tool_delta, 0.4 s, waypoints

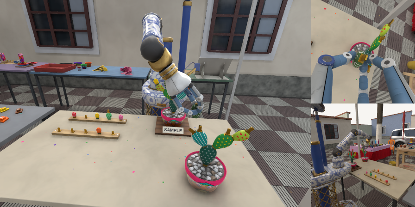R 147 236 474, 63 77 -14, -21 -1 -98, 10, tips 0 -24 146, 5 4 144, -7 5 143. Base. Camera 506, 1 41 91, 100 -2 0

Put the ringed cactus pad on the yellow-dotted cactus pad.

R583540528497499502498t501527485i486479485m507481490
